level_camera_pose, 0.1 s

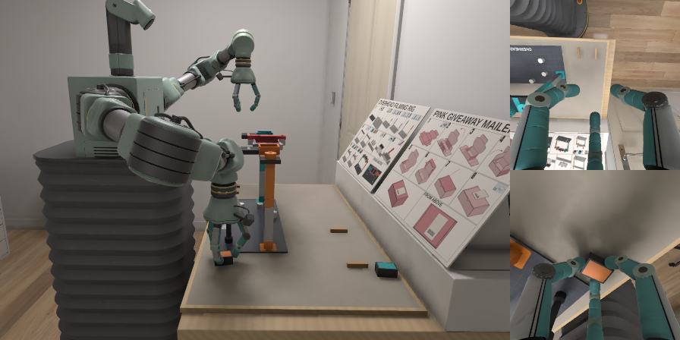R -69 419 795, 0 100 0, -98 0 -22, 34, tips 0 -25 146, 22 13 147, -22 12 147. L -44 118 1403, 0 100 0, -53 0 85, 53, tips 0 35 146, 29 -18 146, -29 -17 146. Base. Camera 455, 0 25 97, 100 -1 0
R483605449500600500402500478034t500500500i500500500m500500500 L489529601500600500447500585053t500500500i500500500m500500500 B500500500

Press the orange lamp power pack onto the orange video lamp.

R483605449500600500402500478018t500513495i483490492m516491492 Lt500499500
